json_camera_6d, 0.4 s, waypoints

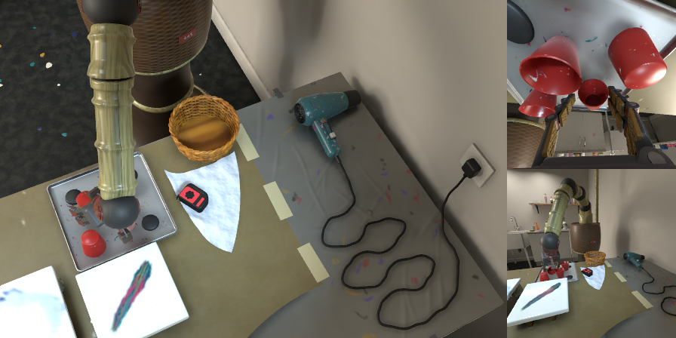R -403 87 1456, -45 1 89, -73 56 -38, 70. Base. Camera 1370, 5 -49 -87
{"arm": {"position": [-0.403, 0.087, 1.456], "rotation": [0.508, 0.826, 0.246, -0.735, 0.564, -0.377], "gripper": 0.070}, "base": [0.000, 0.000, 0.000]}

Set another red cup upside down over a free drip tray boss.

{"arm": {"position": [-0.404, 0.086, 1.456], "rotation": [0.540, 0.823, 0.178, -0.735, 0.564, -0.376], "gripper": 0.070}, "base": [0.000, 0.000, 0.000]}
